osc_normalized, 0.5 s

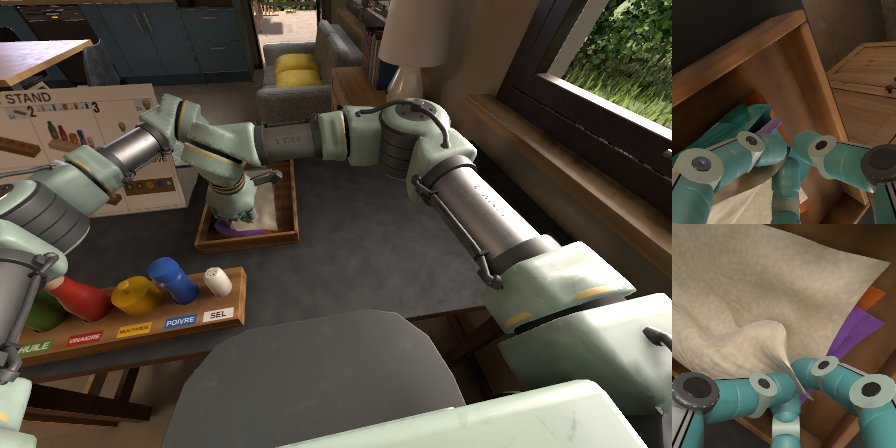R 537 140 66, 39 16 -91, -91 21 -36, 0, tips 0 0 139, 10 8 148, -7 6 146. L 759 171 59, 56 -16 -81, 83 10 55, 5, tips 0 15 147, 8 -3 146, -8 -3 146. Base. Head -10 48. Camera 104 -12 477, 65 -12 -75, -17 -98 0

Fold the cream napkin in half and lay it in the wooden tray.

[0.008, -0.079, -0.043, -0.065, 0.022, -0.068, 1.00, 0.000, 0.000, 0.000, 0.000, 0.000, 0.000, 0.000, 0.000, 0.000, -0.004, 0.002, 0.001, 0.000, 0.000, 0.000, 1.00, 0.000, 0.000, 0.000, 0.000, 0.000, 0.000, 0.000, 0.000, 0.000, 0.000, 0.000, 0.000, 0.000, 0.000]
